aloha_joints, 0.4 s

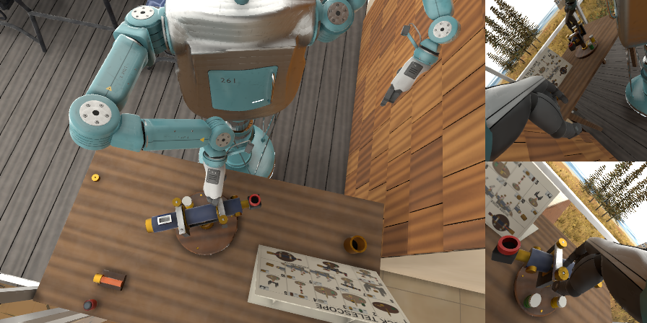R joints 106 23 -118 125 54 -85 127, 418 -103 234, 0 0 -100, 95 -32 0, 23, tips 15 20 125, 15 73 125, 6 43 74. L joints 66 141 -84 129 138 -50 -73, 171 460 305, 0 0 -100, -77 64 0, 33, tips 15 -14 124, 15 -80 125, 6 -44 74. Torso joints 401. Base. Camera 645 -72 1122, -34 6 -94, 10 99 2
[1.158, 2.453, -1.475, 2.247, 2.408, -0.869, -1.278, 0.35, 0.015, -0.014, 0.124, 0.015, -0.080, 0.125, 0.006, -0.044, 0.074, 1.856, 0.405, -2.066, 2.176, 0.946, -1.478, 2.212, 0.24, 0.015, 0.020, 0.125, 0.015, 0.073, 0.125, 0.006, 0.043, 0.074, 0.401, 0.000, 0.000, 0.000]

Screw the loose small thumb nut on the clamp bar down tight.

[1.156, 2.446, -1.483, 2.247, 2.402, -0.860, -1.279, 0.35, 0.015, -0.014, 0.124, 0.016, -0.080, 0.125, 0.006, -0.044, 0.074, 1.954, 0.658, -2.225, 2.219, 0.759, -0.818, 1.438, 0.23, 0.015, 0.020, 0.125, 0.015, 0.072, 0.125, 0.006, 0.043, 0.074, 0.404, 0.000, 0.000, 0.000]
